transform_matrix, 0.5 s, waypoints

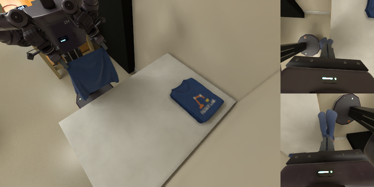R 372 -128 375, 1 19 -98, -100 6 0, 3. L 386 137 377, 2 34 -94, 100 -5 0, 3. Base. Camera 1080 -161 942, -41 35 -84, 66 76 0
right matrix: -0.056 -0.998 0.007 0.372 -0.980 0.056 0.192 -0.128 -0.192 0.004 -0.981 0.375; gripper: 0.003
left matrix: 0.052 0.998 0.019 0.386 0.937 -0.055 0.345 0.137 0.345 0.000 -0.939 0.377; gripper: 0.003
base: 0.000 0.000 0.000

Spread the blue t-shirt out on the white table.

right matrix: 0.003 -1.000 -0.001 0.371 -0.982 -0.003 0.191 -0.129 -0.191 0.001 -0.982 0.374; gripper: 0.001
left matrix: -0.004 1.000 -0.004 0.370 0.940 0.005 0.342 0.136 0.342 -0.003 -0.940 0.376; gripper: 0.000
